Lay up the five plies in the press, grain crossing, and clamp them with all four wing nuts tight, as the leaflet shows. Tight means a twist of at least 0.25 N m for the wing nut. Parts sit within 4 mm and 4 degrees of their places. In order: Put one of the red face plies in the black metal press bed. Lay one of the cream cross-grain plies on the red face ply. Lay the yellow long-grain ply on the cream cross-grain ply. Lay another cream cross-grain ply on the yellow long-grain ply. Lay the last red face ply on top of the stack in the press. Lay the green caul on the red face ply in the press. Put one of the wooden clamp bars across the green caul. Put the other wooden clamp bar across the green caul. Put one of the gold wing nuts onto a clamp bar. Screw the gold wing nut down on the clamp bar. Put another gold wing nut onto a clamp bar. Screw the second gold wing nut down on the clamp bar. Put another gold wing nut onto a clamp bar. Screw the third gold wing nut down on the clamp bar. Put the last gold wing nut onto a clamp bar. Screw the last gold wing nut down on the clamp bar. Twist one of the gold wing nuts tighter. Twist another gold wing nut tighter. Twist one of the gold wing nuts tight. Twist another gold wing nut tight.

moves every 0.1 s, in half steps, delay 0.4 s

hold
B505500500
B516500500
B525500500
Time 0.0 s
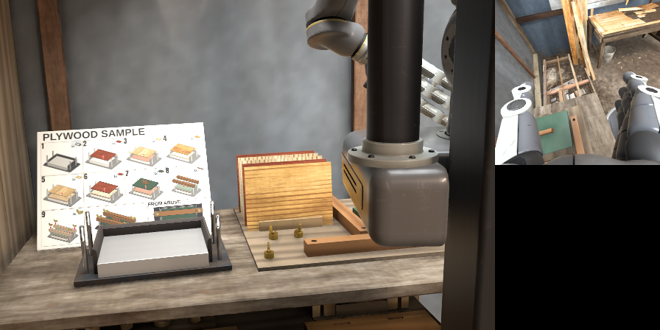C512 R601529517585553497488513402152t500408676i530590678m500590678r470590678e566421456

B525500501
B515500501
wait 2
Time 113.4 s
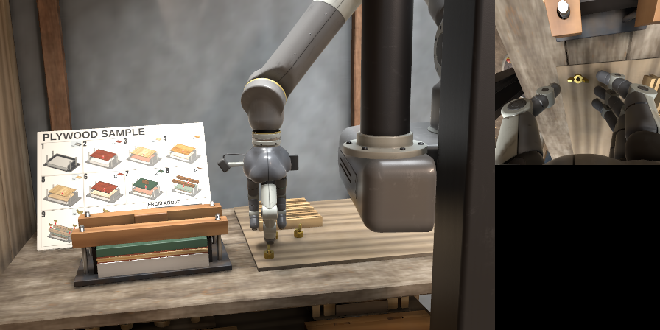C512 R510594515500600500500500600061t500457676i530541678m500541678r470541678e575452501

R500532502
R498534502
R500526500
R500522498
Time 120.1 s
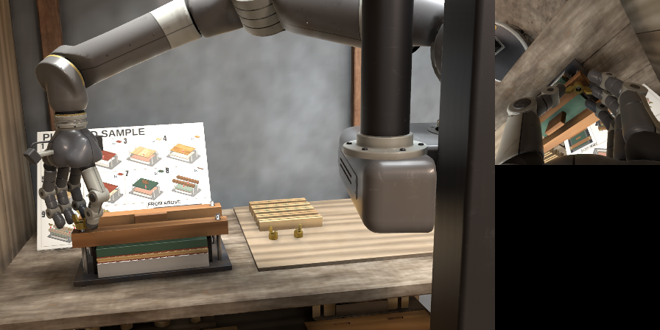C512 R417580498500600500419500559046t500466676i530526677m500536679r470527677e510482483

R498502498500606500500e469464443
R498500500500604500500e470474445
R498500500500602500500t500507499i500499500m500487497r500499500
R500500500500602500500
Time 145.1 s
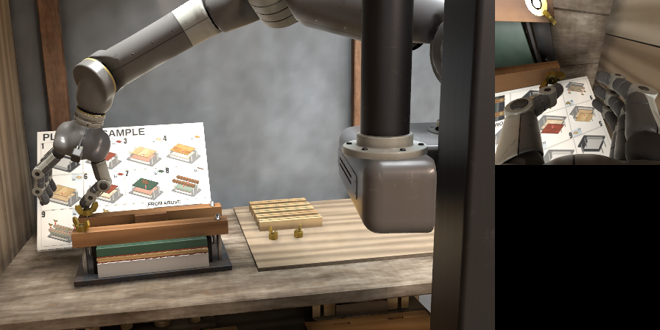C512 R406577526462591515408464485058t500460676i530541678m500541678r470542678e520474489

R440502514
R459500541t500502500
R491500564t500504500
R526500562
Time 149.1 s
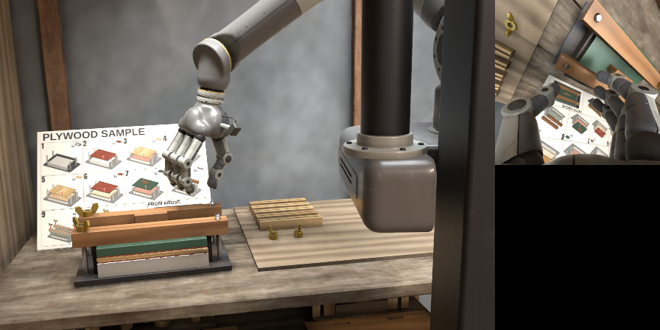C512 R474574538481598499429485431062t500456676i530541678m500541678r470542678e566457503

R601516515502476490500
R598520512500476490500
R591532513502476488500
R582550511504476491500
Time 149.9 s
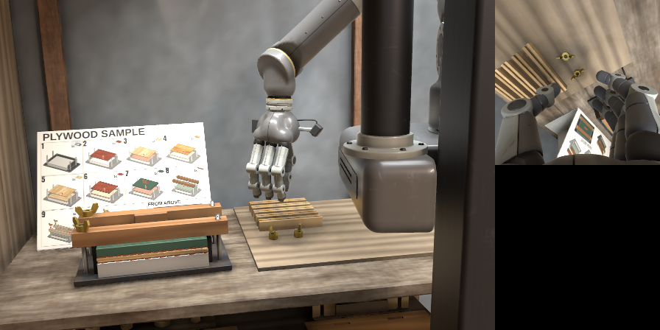C512 R521583545497600498460497409062t500456676i530541678m500541678r470542678e589455502

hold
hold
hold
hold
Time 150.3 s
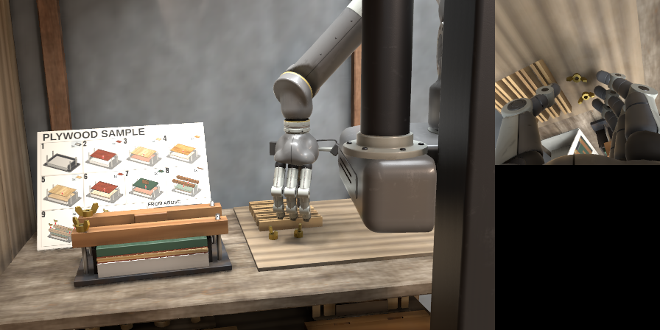C512 R529595546500600499468499405062t500456676i530541678m500541678r470542678e591460505

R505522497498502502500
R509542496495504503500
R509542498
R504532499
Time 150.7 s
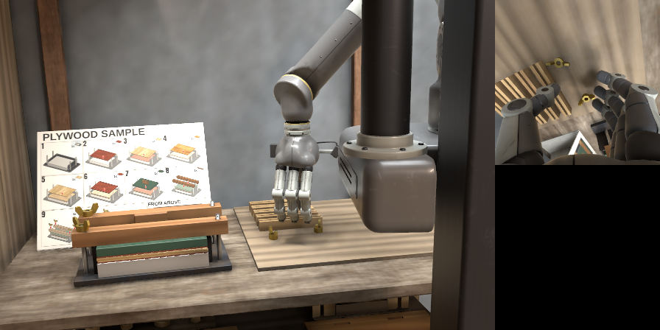C512 R529595546500600500468500405062t500456676i530541678m500541678r470542678e590460505

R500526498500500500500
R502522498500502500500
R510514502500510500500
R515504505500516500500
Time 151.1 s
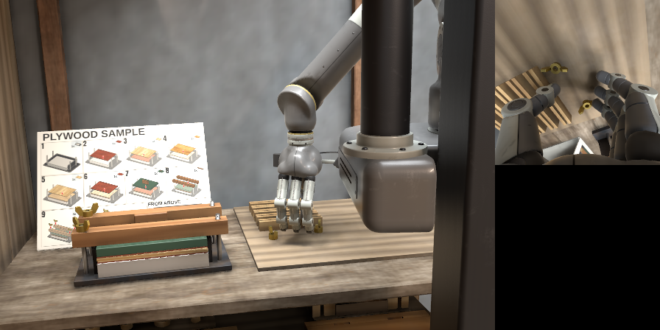C512 R531602545499600497466497406062t500456676i530541678m500541678r470542678e591466507

R519500506500518500500
R519500506500518500500
R519500506500522500500
R518496504500524500500
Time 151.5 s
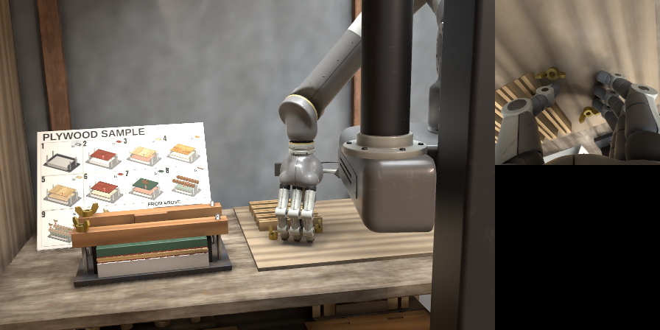C512 R532606545499600497462497408062t500456676i530541678m500541678r470542678e591467508

R513488505500518500500
R509478504500510500500
R509472506500508500500e514484491
R513470509502512498500e513482488
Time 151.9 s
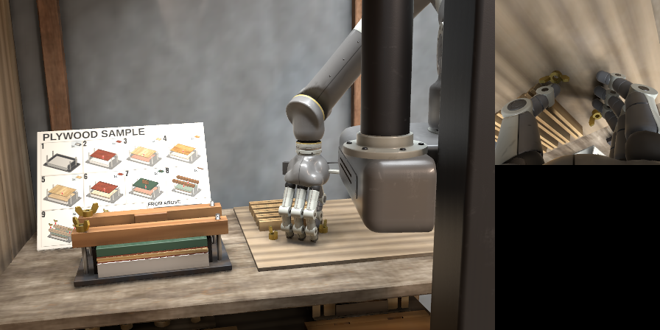C512 R536606547498600497447497415062t500456676i530541678m500541678r470542678e593466507

R524476511503520496500
R530482514503526496500
R520488510502518498500
hold
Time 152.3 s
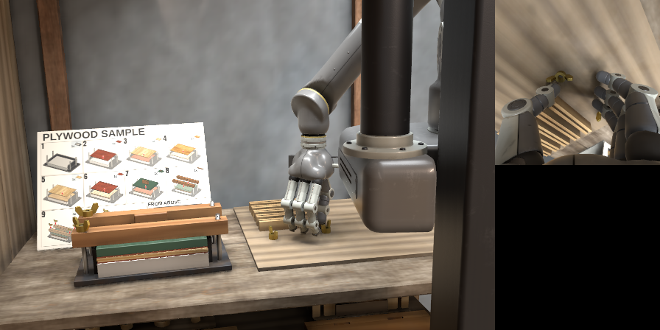C512 R538602548498600498441497420062t500456676i530541678m500541678r470542678e595464506

R502500500
hold
hold
hold
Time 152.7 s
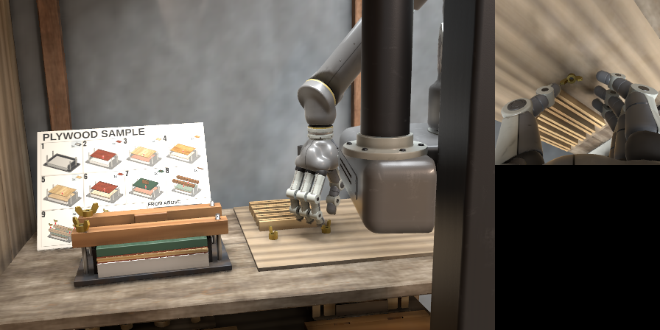C512 R543598550500600500429500430062t500456676i530541678m500541678r470542678e597460503

R505504503500484500500
R511510504500468500500
R515512505500466500500
R514514503500470500500
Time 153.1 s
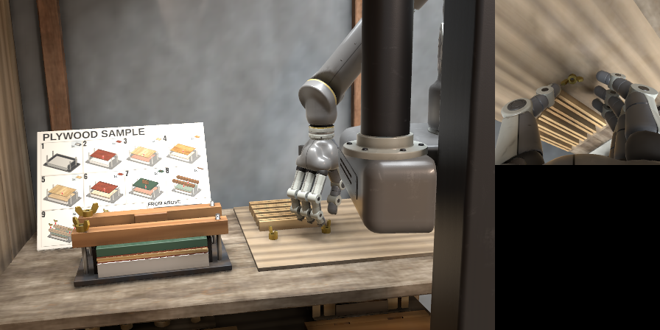C512 R543598550500600500429500430062t500456676i530541678m500541678r470542678e597460503

R508516502500480500500
R504520501500490500500
R500524500
R500524500
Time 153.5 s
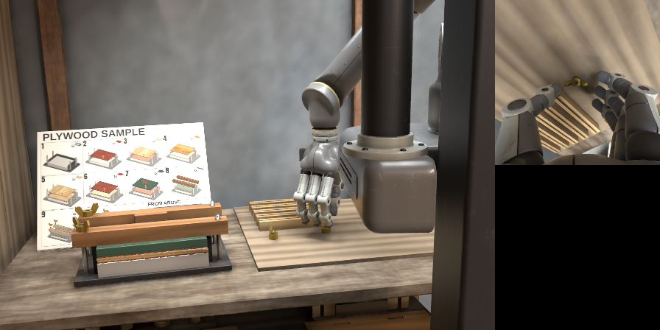C512 R546600551500600500446500416062t500456676i530541678m500541678r470542678e598462504

R500514500
hold
hold
Rt500505500i500496500m500496500r500496500
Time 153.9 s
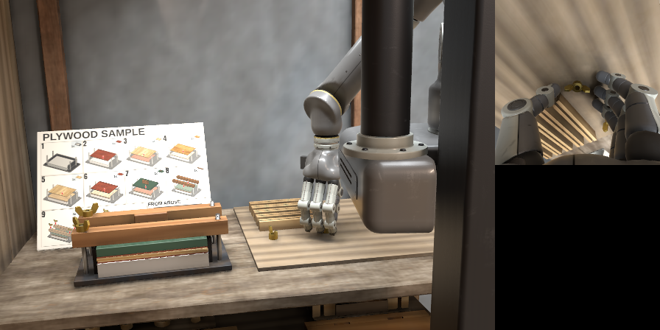C512 R546605552500600500452500412062t500456676i530541678m500541678r470542678e599465506

Rt500512500i500488500m500488500r500488500
Rt500513500m500488500r500488500
Rt500512500i500488500m500488500r500488500
Rt500502499i500502500m500499499r500502500
Rt500504498i500503500m500497498r500503500
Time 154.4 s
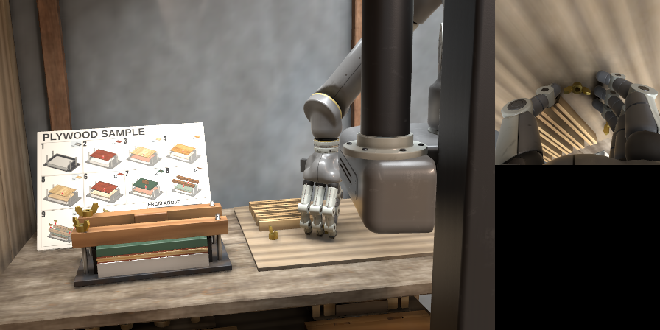C512 R546606552500600500452500412058t500458676i530539678m500540678r470540678e599466506

Rt500507497i500502499m500494497r500502499
Rm500494498
Rt500509498i500496499m500491498r500496499
Rm500490499
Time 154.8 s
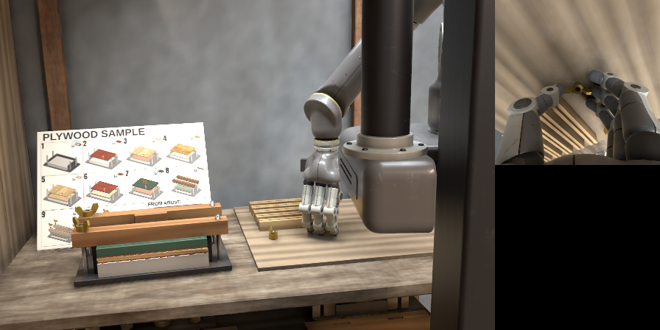C512 R546606552500600500452500412048t500464677i530530678m500535679r470531678e599466506

Rt500507499i500498500
Ri500499500m500489498
hold
R500494500
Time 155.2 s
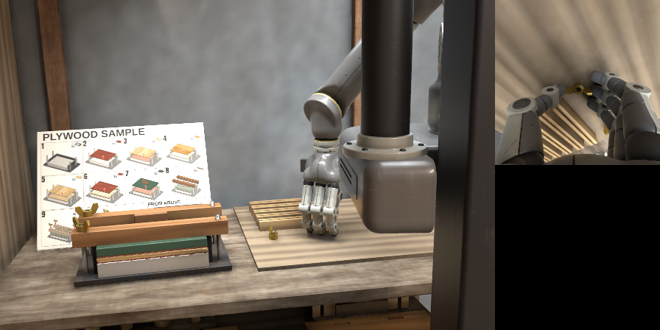C512 R546606552500600500452500412046t500467675i530530677m500536678r470530677e599466506

R495474497500502500500
R486452491500508500500
R462450476500520500500
R443460462500530500500
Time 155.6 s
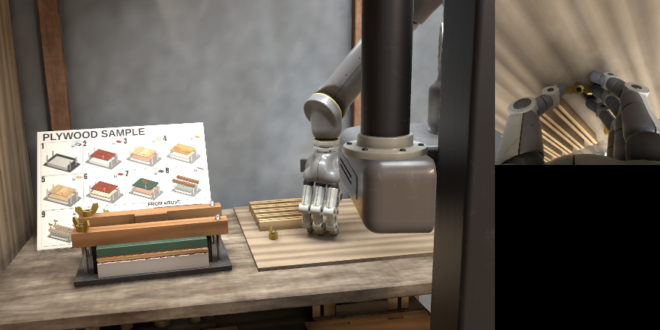C512 R546606552500600500452500412046t500467676i530528677m500536679r470528677e599466506

R432468455500534498500e459468490
R430468455500536500500e457472491
R430466455498536500500e455470489
R430466455498534500500
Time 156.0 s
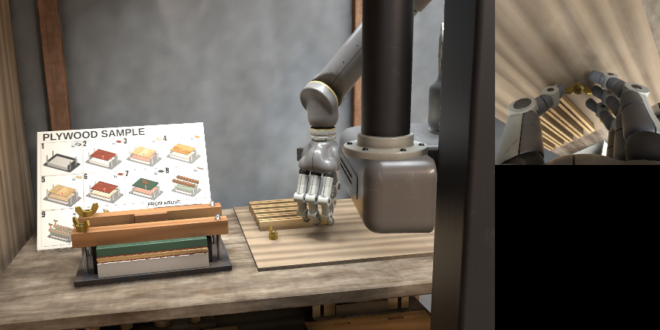C512 R541597548500600500442500418046t500467676i530528677m500536679r470528677e594457503

R430468455500534500500
R430468455500536500500
R430468453500536502500
R430468455500536502500
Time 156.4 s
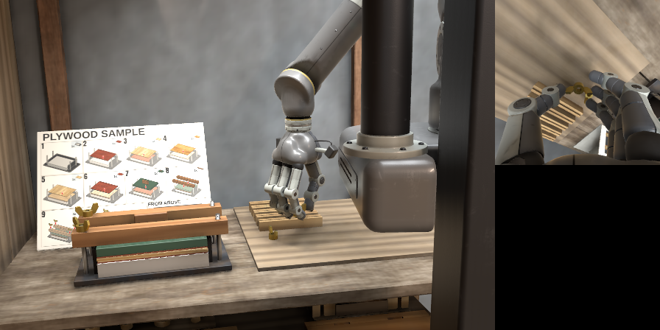C512 R525589538500600500422500437046t500467676i530528677m500536679r470528677e584451500

R432468455498536500500
R432468455498534500500
R429466457500534500500
R429466457500536502500
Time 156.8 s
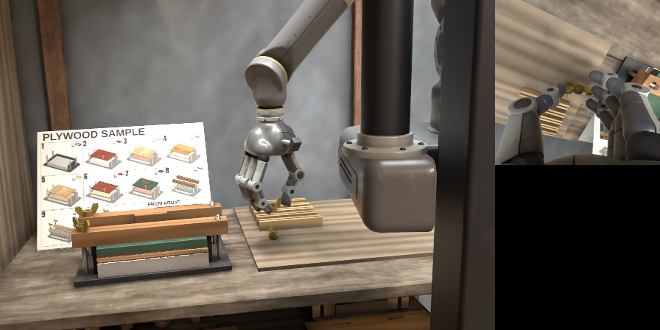C512 R512583529500600501409500458046t500467676i530528677m500536679r470528677e576446497

R435474458500532502500e462492484
R446484462500528500500e466498489
R466508477498518500500
R484530491500508502500
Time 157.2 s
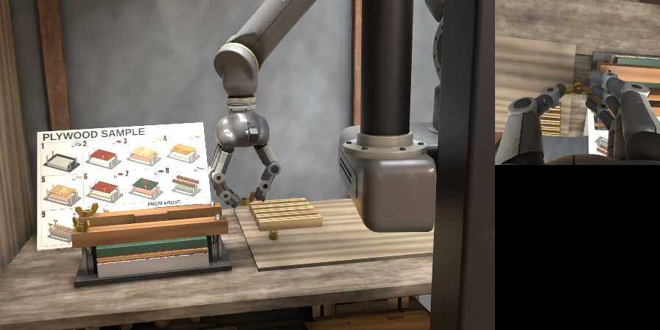C512 R496576519501600500401501484046t500467676i530528677m500536679r470528677e565442492

R496526499500502502500
hold
hold
R502504498
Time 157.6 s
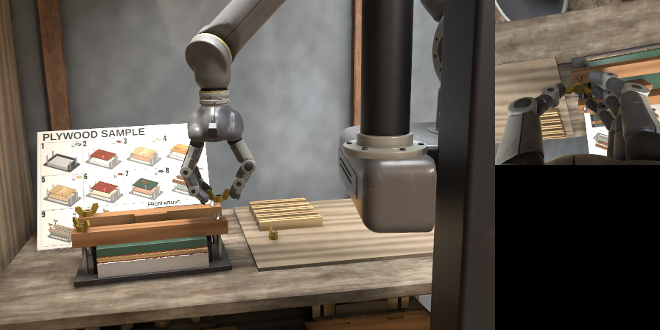C512 R484573511501600500400501505046t500467676i530528677m500536679r470528677e557441489

R502510500
R500510500
R500508500
R500508500
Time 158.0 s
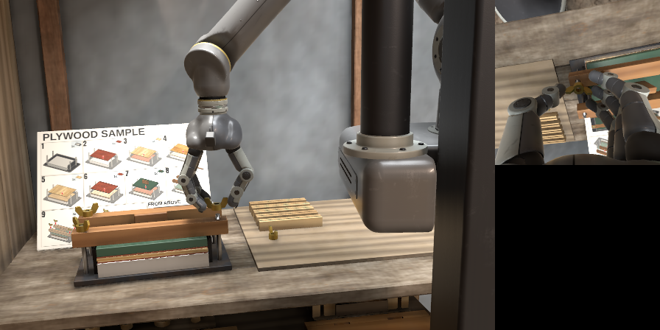C512 R484577510500600500400500506046t500467676i530528677m500536679r470528677e556443490

R500506500
R500506500
R500506500
hold
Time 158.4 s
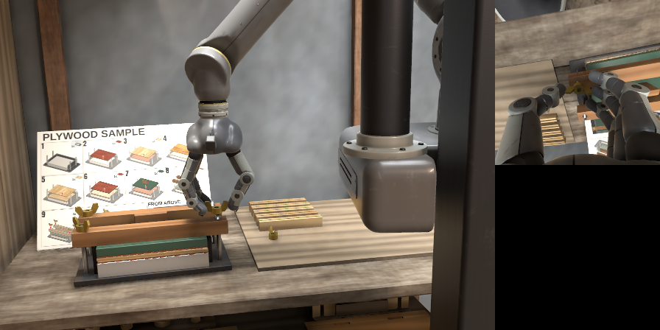C512 R484579510500600500400500506046t500467676i530528677m500536679r470528677e555444491

hold
R500500500502544500500
R500500500500588500500
R498500500500602500500
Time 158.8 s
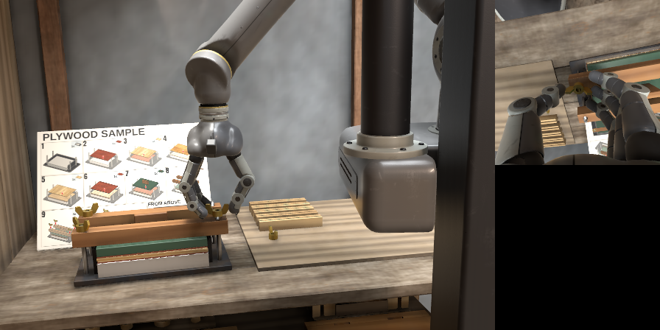C512 R484580510500600500400500506046t500466676i530528677m500536678r470528677e555445492

R500500500500604500500
R500500498500606500500
R498500498500606500500e478488479
R500500500500606500500
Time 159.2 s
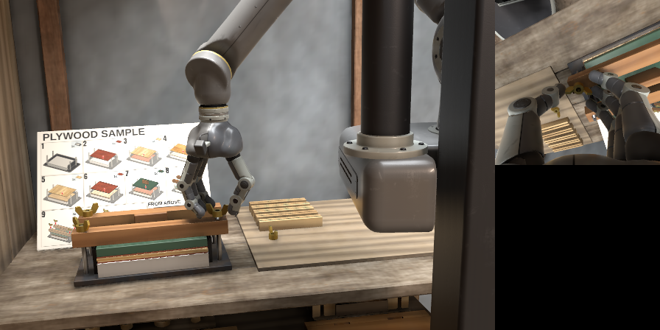C512 R484580510500600500412500547046t500466676i530528677m500535678r470528677e551442488

R500500500502602500500
R500500498502566500500
hold
R502500500500502500500t500507498i500499500m500488498r500499500
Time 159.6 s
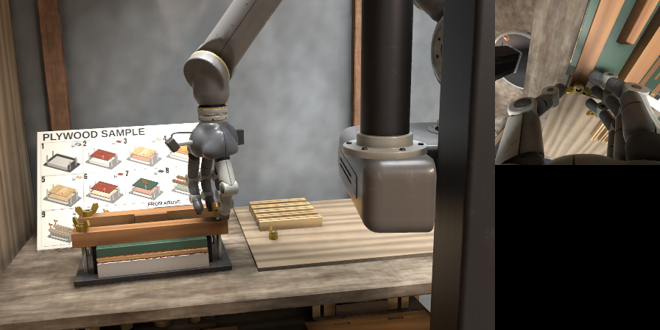C512 R484580510500600500464500593046t500466676i530528677m500536678r470528677e547440484

hold
Rt500506498m500491498
Rt500502499m500496499
Rt500499500i500501500m500501500r500501500
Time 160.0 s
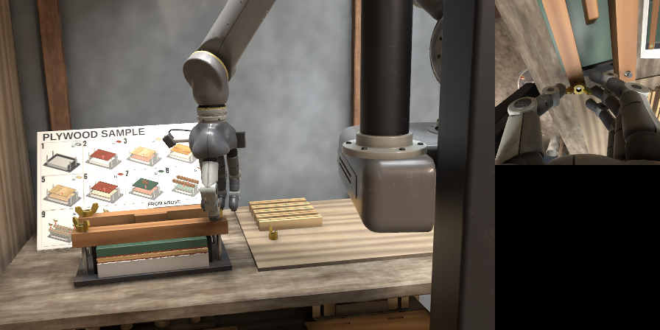C512 R484580510500600500513500599046t500467676i530528677m500536678r470528677e544438480

Rt500498500i500503500m500502500r500503500
Rt500497500i500505500m500503500r500505500
Rt500496500i500506500m500504500r500506500
Rt500491500i500510501m500507500r500510501
Ri500509501m500504500r500509501
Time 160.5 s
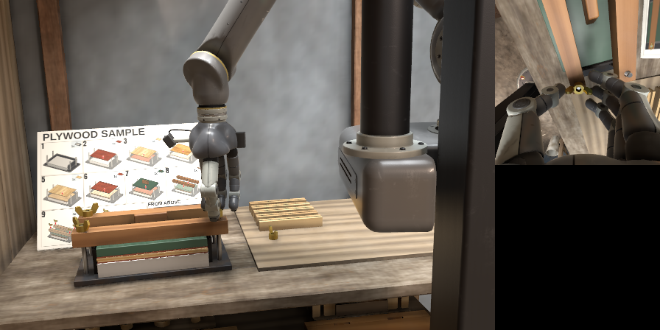C512 R484580510500600500513500599049t500465676i530528677m500538678r470528677e544438480

Rt500495500i500507501m500501500
hold
R502498500r500502500
R521494506513500498500i500501500m500499500
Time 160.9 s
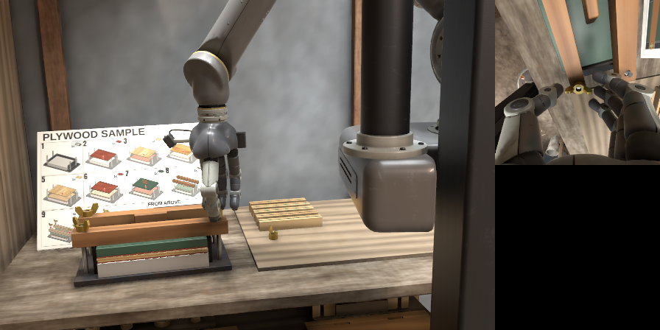C512 R484580510500600500513500599061t500458676i530538678m500543678r470538678e544438480

R540490512523500497500
R531490519519500498500
R510496529
R478502520
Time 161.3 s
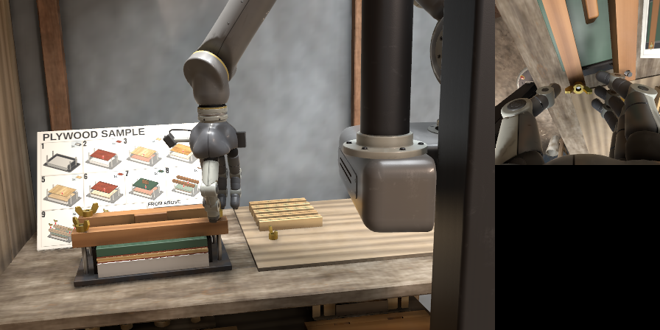C512 R486580511501600504513496599062t500457676i530541678m500542678r470541678e543437478

R449502502
R442500513e477526514
R455500540t500499500
R490500559
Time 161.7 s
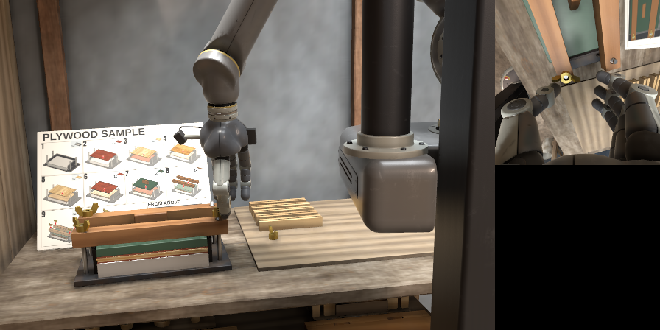C512 R489579516502599512513488598062t500457676i530541678m500542678r470541678e543434475

R523500558t500501500
R548500532
R563500503t500503500
R556500467
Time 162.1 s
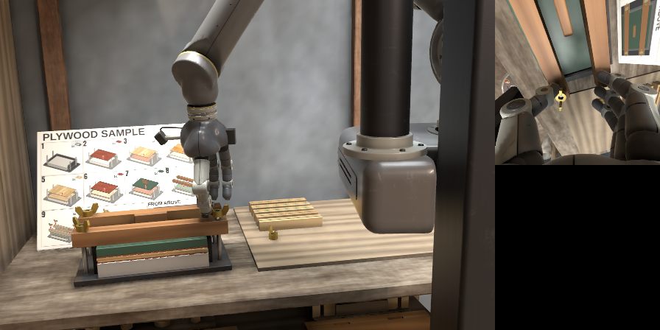C512 R479579522502599512513488598065t500454676i530541678m500542678r470541678e539440479

R532500441t500501500
R492502439
R459504451t500498500
R442504482t500497500
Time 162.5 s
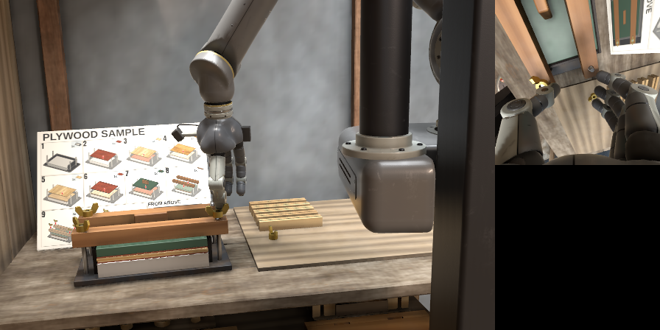C512 R490579524501599512514488598061t500458676i530541678m500542678r470541678e544437479

R440502516
R462500545t500497500
R494500560e508524532
R530500551t500501500
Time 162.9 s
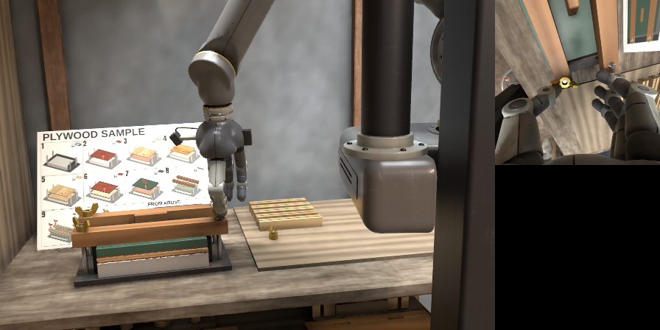C512 R486579515502599513513487598060t500459676i530541678m500542678r470541678e542435475

R557500530
R561500492t500503500
R553500460t500502500
R522502441t500501500
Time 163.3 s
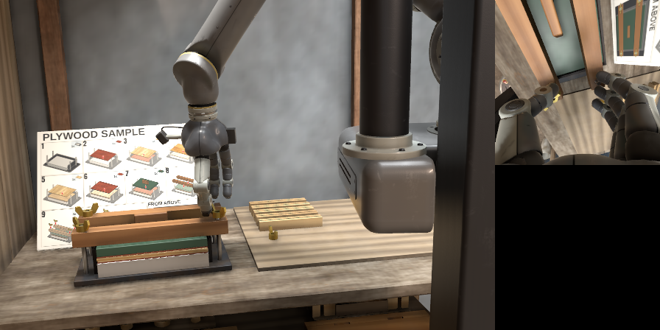C512 R481579526502599512513488598066t500453676i530541678m500542678r470541678e540441481

R484502438t500499501
R454502458
R437502487t500497501
R446502524
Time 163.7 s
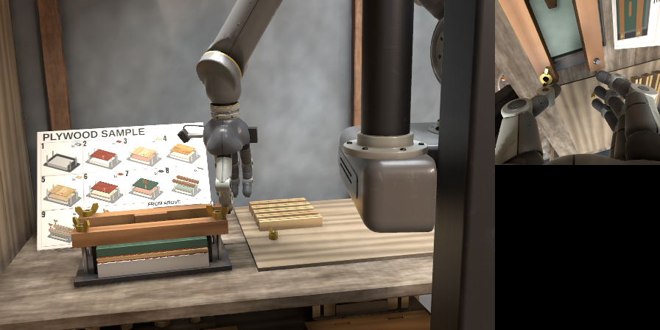C512 R491579522501599512514487598061t500458675i530541678m500542678r470541678e544437479

R467500552
R504500558
R537500548t500502499
R557500520
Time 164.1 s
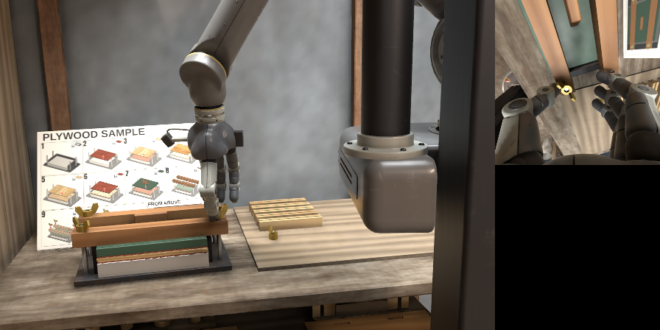C512 R480580517502599512513487598064t500455677i530541678m500542678r470541678e538439477

R564502487t500503499e536476495
R546500456
R517502436
R476502440
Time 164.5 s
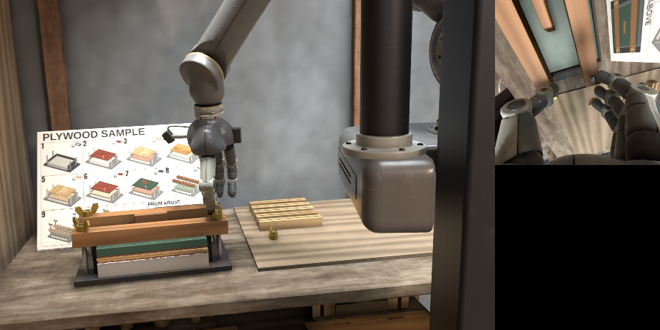C512 R485580527502599512513488598063t500455676i530541678m500542678r470541678e542440481

R447502461
R441502498t500497500
R448500532t500497500
R477500552
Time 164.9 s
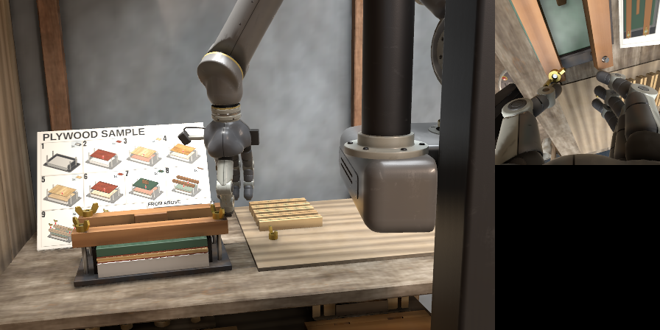C512 R489580517501599513513487598060t500459675i530541678m500542678r470541678e543436476

R508500559
R543500541t500501501
R562500515t500503501
R560502478
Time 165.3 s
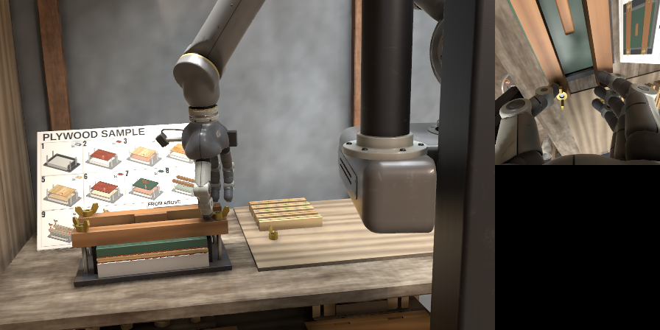C512 R479580520502599512513488598064t500454676i530541678m500542678r470541678e538439478

R541502451t500502500
R521502457
hold
Rt500496500
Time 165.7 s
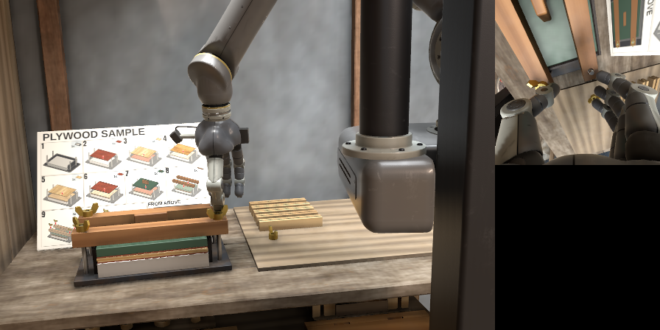C512 R489580525501599512514488598062t500457676i530541678m500542678r470541678e543438480

hold
R501500496t500495500
R504484499500498500500t500495500
R511470506500494500500t500495500
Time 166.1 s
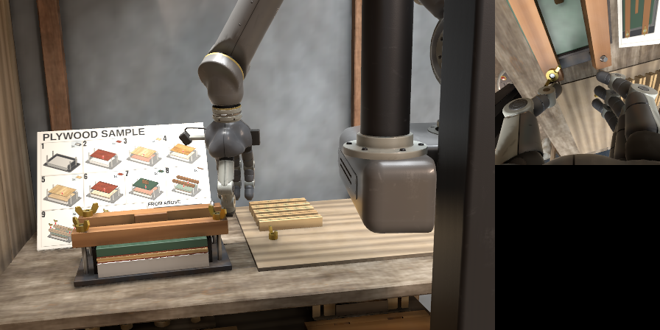C512 R491580521502599512513487598059t500459676i530541678m500542678r470541678e544436478

R529488526498484500500t500498500
R550520547498474500500t500501500e543518541
R559540561498470500500e548530553
R561542561496468501500e546534552
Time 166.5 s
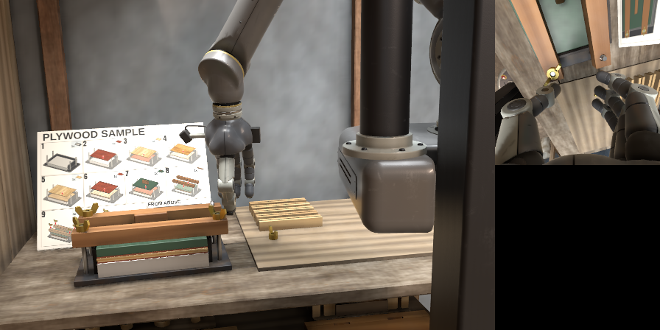C512 R492577521501599512511487599063t500455676i530541678m500542678r470541678e546434477

R559540559496468501500e547536550
R559542559498470500500e547538548
R546544544500478500500e533536539
R527542526500486500500
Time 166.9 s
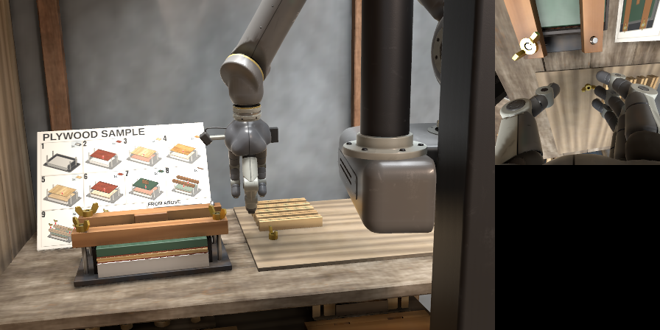C512 R504584533499599510489490599063t500456676i530541678m500542678r470541678e556440487

R510526510
R502508502
hold
hold
